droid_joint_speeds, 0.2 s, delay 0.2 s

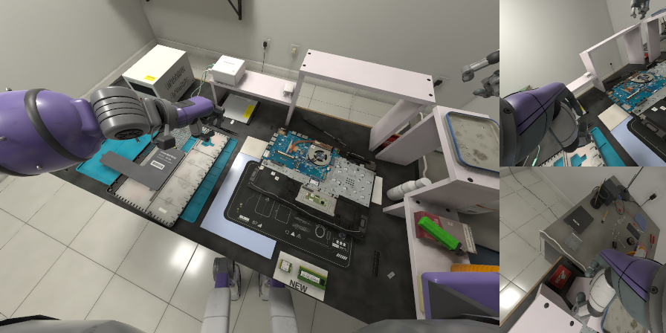R joints 141 65 -113 65 91 -98 104, 503 -504 240, 6 46 -88, -30 -84 -46, 20, tips 17 25 107, 16 76 108, 6 44 74, -10 40 66. L joints 91 64 -82 128 44 -37 46, 464 93 134, 10 -28 -96, -80 55 -24, 5, tips 17 -32 106, 18 -62 107, 7 -43 74, -10 -40 66. Torso joints 384. Base. Head 0 63. Camera 164 0 503, 45 0 -89, 0 -100 0

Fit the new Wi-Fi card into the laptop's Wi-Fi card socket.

[0.33, 0.39, 0.13, 1.07, 0.01, -0.35, 0.66, 0.82, 0.000, 0.000, 0.000, 0.006, -0.018, 0.000, 0.000, 0.000, 0.000, 0.000, 0.000, 0.000, 0.00, -0.01, 0.00, -0.01, 0.00, 0.00, 0.00, 0.95, 0.000, 0.000, 0.000, 0.000, 0.000, 0.000, 0.000, 0.000, 0.000, 0.000, 0.000, 0.000, 0.002, 0.000, 0.000, 0.00, 0.00, 0.00]
